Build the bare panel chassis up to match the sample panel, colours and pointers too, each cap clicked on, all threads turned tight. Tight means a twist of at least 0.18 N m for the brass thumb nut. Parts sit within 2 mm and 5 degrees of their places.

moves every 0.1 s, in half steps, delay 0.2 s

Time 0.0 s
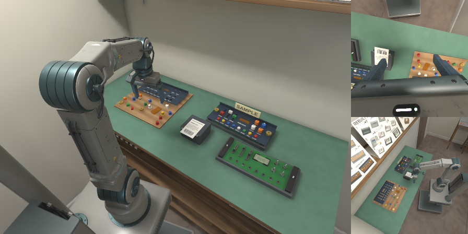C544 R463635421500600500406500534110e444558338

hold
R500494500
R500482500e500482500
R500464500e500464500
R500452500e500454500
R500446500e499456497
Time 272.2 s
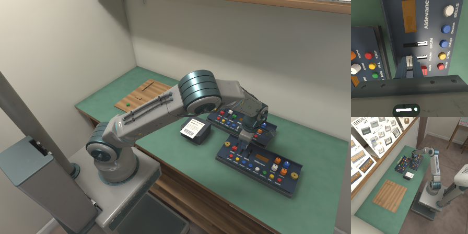C544 R569693398500600500441500419013e510582359

R500506500
R500510500
R500512500
R500514500
R500514500
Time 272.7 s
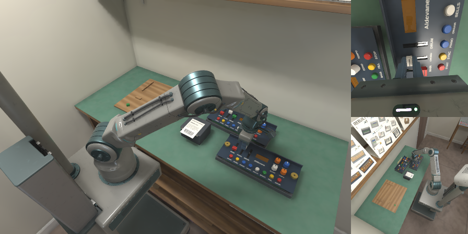C544 R569694398500600500441500419013e510582359

hold
R500504500
R500496500
hold
hold
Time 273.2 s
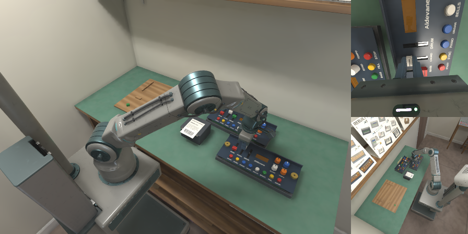C544 R569694398500600500441500419013e510582359

R500498500501500498510
R500500500500500500505
hold
hold
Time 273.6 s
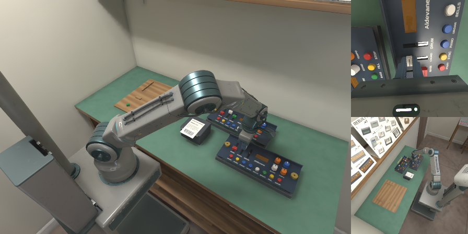C544 R569694398500600500441500419023e510582359

hold
hold
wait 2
R498480499
R491460505500498500500e483478490
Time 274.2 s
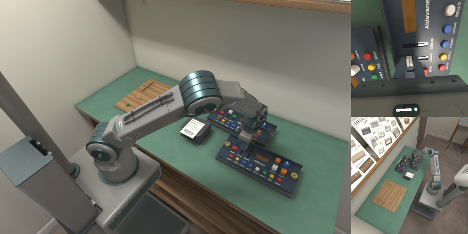C544 R569694398500600500441500419018e510582359

R466450521501494498500
R437454539500490500503
R410470555500488500500
R395490563500486500500
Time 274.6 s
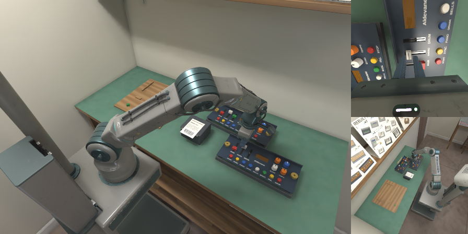C544 R564686401500600500443500418018e505575359

R388498569500484500500
R388500569499484502500
R389500567499484502500
R391500568500484500500
